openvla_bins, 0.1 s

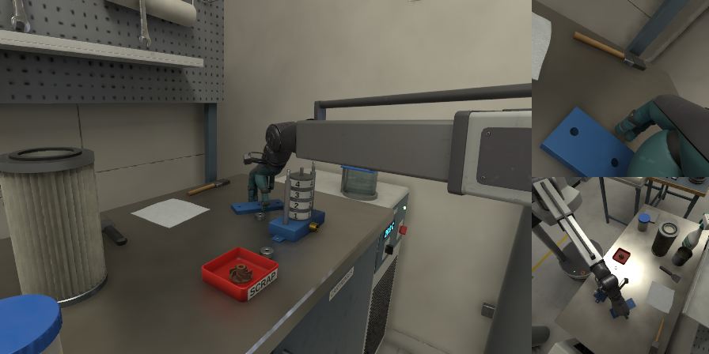R -21 72 878, -4 97 25, -39 -25 89, 67, tips 15 7 122, 24 89 123, 7 89 123, -9 31 78, -18 32 70. Base. Camera 319, 4 -96 -26

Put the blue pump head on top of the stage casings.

128 128 129 128 128 128 142 128 131 128 128 125 128 128 125 128 128 128 128 128 128 128 128 128 128
